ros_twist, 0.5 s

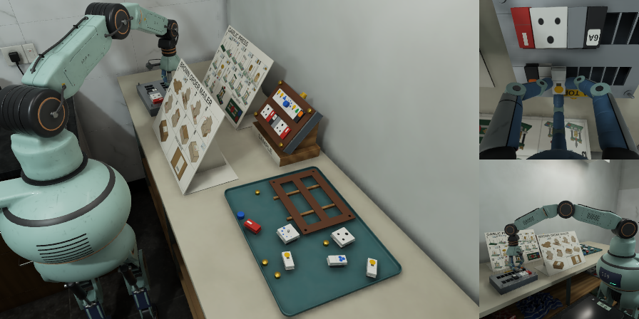R 532 -409 67, -3 1 -100, 93 -38 -3, 21, tips 0 -19 146, 16 9 145, -16 8 146. Base. Camera -855 -244 792, 73 -25 -64, -32 -95 0

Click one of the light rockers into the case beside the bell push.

twist: {linear: {x: 0.001, y: -0.001, z: -0.001}, angular: {x: 0.00, y: 0.00, z: 0.00}}
gripper: {position: 0.006}
thumb: {thumb_x: -0.001, thumb_y: -0.009, thumb_z: 0.005}
index: {index_x: 0.006, index_y: 0.005, index_z: 0.004}
middle: {middle_x: -0.004, middle_y: 0.004, middle_z: 0.002}
cmd_vel: {linear: {x: 0.000, y: 0.000}, angular: {z: 0.000}}
